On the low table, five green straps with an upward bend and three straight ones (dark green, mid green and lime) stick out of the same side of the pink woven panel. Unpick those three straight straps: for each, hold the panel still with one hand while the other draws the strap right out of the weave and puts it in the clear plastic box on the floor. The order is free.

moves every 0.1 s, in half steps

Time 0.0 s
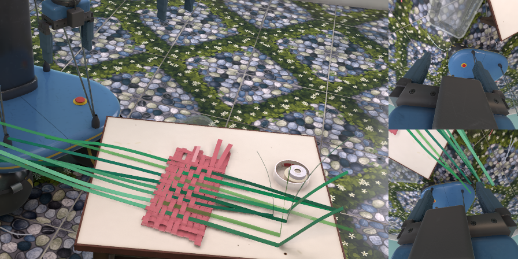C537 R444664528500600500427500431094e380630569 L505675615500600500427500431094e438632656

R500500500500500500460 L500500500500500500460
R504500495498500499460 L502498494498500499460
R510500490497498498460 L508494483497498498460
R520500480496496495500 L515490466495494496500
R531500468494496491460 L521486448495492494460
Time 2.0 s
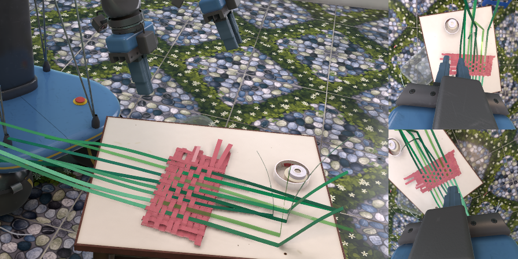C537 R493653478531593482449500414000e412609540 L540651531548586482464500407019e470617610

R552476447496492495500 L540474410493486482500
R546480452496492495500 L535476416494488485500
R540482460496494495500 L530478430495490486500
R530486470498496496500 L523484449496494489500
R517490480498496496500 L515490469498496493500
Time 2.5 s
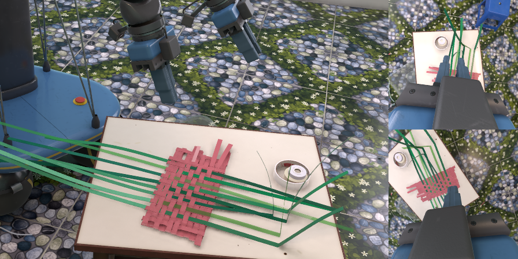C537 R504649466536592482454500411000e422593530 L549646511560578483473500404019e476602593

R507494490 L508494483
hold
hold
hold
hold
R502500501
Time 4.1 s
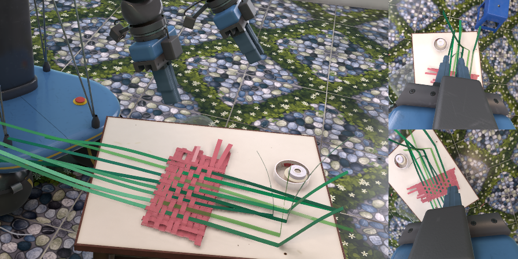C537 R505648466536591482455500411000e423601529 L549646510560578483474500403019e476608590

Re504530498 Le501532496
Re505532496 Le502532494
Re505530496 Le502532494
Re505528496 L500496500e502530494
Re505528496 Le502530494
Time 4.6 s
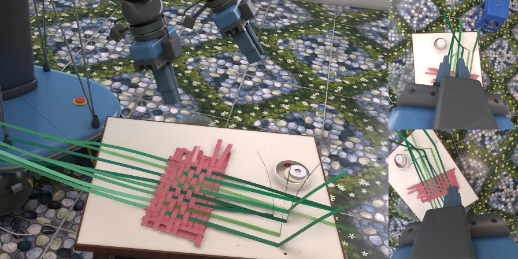C537 R505648466537591482455500411000e424610528 L549645510560578483474500404019e477617589

Re506528495 Le503530492
Re506528495 Le503530492
Re506526495 Le503528492
Re506524495 Le503528492
Re506524495 Le503528492
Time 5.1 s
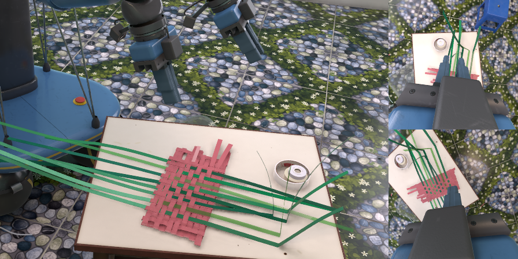C537 R505648466537591482455500411000e425617527 L549645510560578483474500404019e478625587

Re506524495 Le503526492
Re506522495 Le504524491
Re508522493 Le504524491
Re508522493 Le504526491
Re508522493 L500500500e504526491
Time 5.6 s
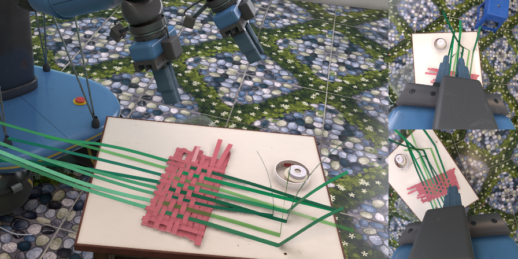C537 R505648466537591482455500411000e427624525 L549645510560578483474500404019e480632584

Re508522493 Le504524491
Re506518495 Le504522491
Re506514495 Le503516492
Re505510496 Le502514494
Re504508498 Le501510496
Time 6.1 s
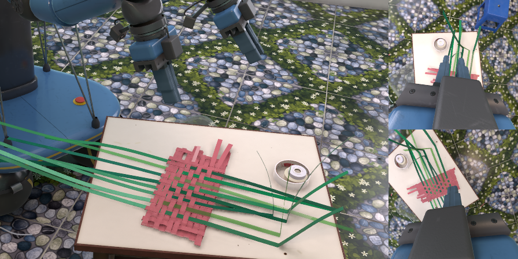C537 R505648466537591482455500411000e429629524 L549645510560578483474500403019e481637582

R499502502e503506500 Le500508497
Re501506498 L500502500e500508497
Le500506497
R500500500
hold
hold
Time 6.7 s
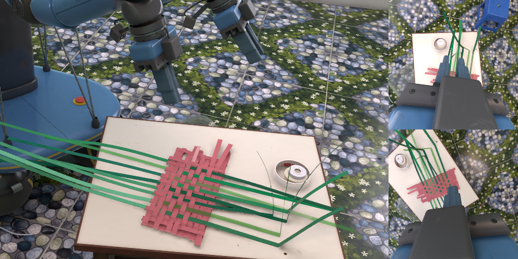C537 R505648466537591482455500411000e429631523 L549646510560578483474500403019e481638581

L499500502
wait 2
R500502500 L500502500
R500506500e500506500 L500508500e500508500
R500514500e500514500 L500516500e500518500
R500524500e500524500 L500524500e500526500
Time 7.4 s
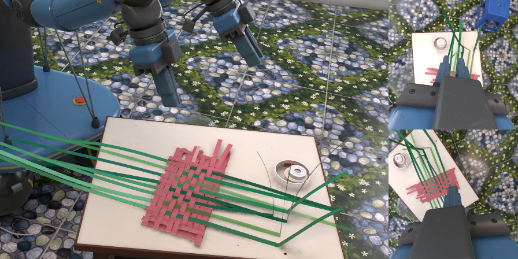C537 R505651466537591482455500411000e429632523 L549648510560578483474500403019e481640581

R500530500e500530500 L500530500e498532499
R500536500e500536500 L500536500e500538500
R500544500e500542500 L499542502e499544502
R499550502e499546502 L499550502e498548503
R499548502e499544502 L500548500e499544502
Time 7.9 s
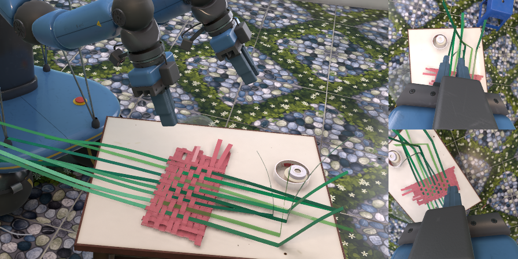C537 R505663466536591482455500411000e429643523 L549661510560578484474500403019e481651582

R500540500e500538500 L500540500e500540500
R500536500e500536500 L500536500e500538500
R500534500e500536500 L500534500e498538499
R500538500e500538500 L500536500e498538499
R499540502e500540500 L500538500e500540500
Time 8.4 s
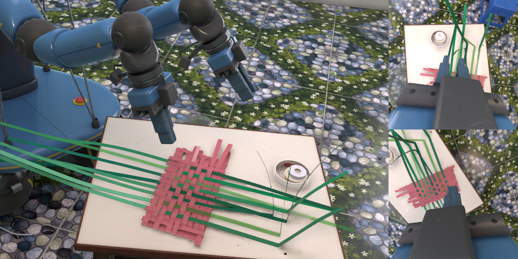C537 R505674466537591482455500411000e429654523 L549671510560578483474500403019e481662582

R499538502e500538500 L500538500e500540500
R500536500e501536498 L500536500e498538499
R500538500e500538500 L500538500e500540500
R500540500e500540500 L499540502e500542500
R500538500e500538500 L500538500e498540499
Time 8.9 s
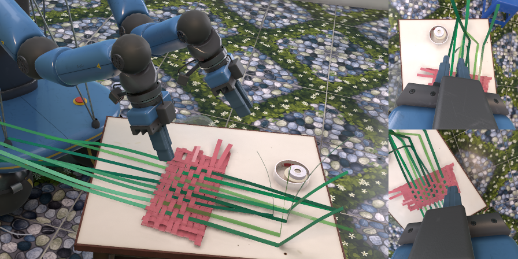C537 R505685466537591482455500411000e429665523 L549682510560578484474500403019e481673582

R500538500e500538500 L500538500e498540499
R499538502e500540500 L500538500e500540500
R499538502e500538500 L500538500e498540499
R500540500e500538500 L500538500e499540502
R500538500e500538500 L499538502e499540502
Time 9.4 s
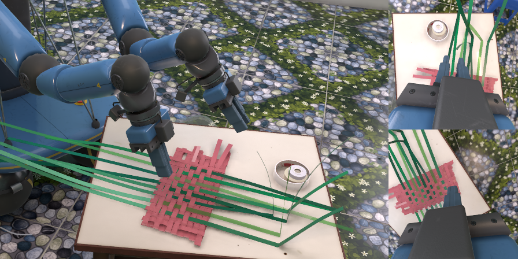C537 R505696466537591482455500411000e429676524 L549693510560578483474500403019e481684582

R498536499e500536500 L499536502e498540499
R500536500e500538500 L500538500e498540499
R500538500e500540500 L500538500e498540499
R499540502e500540500 L500538500e498540499
R499538502e500538500 L500536500e498538499
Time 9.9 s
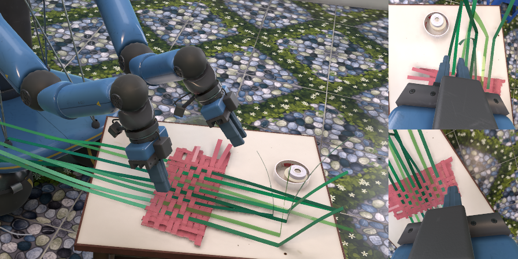C537 R505707466536591482455500411000e429688523 L549704510560578483474500403019e481696582

R500536500e500536500 L500536500e500538500
R500536500e501536498 L500538500e500540500
R500538500e500538500 L500540500e500540500
R500538500e500538500 L500538500e498540499
R500538500e500538500 L500538500e498540499
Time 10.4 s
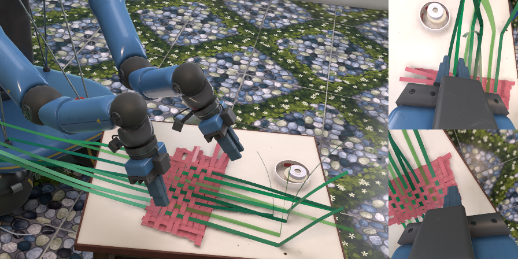C537 R505718466537591482455500411000e429698523 L549715510560578483474500403019e481706582

R500536500e501538498 L500536500e498540499
R500530500e501534498 L500530500e500536497
R499522502e501526498 L499520502e500528497
R499512502e501516498 L499512502e498518499
R500504500 L500506500
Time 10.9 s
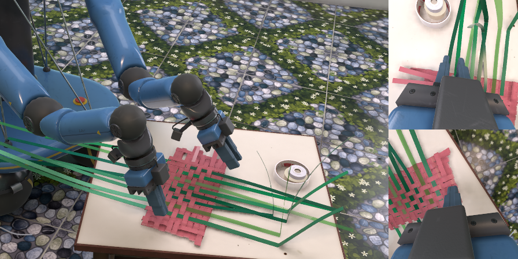C537 R505724466537591482455500411000e429707523 L549722510560578483474500403019e481715581

hold
hold
hold
R499510502 L500508503501498498500
R499518504 L499518504
R500526507 L498528506
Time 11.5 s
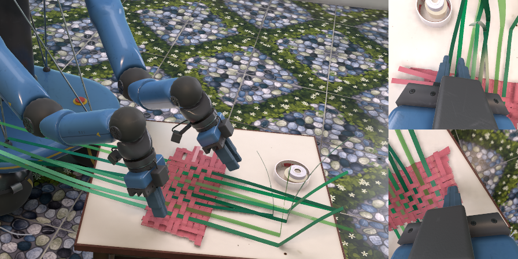C537 R505726466537591482455500411000e429708524 L549724510561578485475501403019e481716582

R500532507 L500530507498500499500
R498532506 L501530508
R498530506500500503500 L500530507500498500500
R500520503 L499524504
R500516503500498500500 L499518502
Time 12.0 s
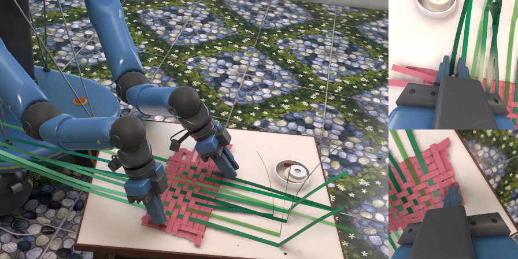C537 R504733467536591481455500411000e428712525 L549731512561577485475500403019e479721585

L500514500
R499520502502500501500 L501512498
hold
hold
L500502500500500500495
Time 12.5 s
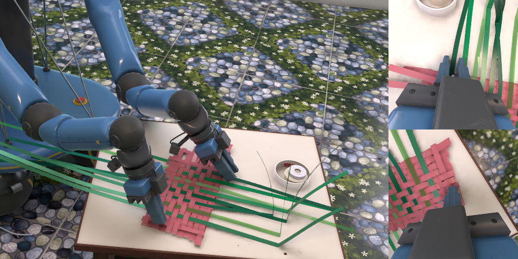C537 R504733467537591481455499411000e427713526 L549734512561577485476500403019e479722585

hold
R500520503 L500502500500500500495
L501502498500500500495
hold
hold
L500502500
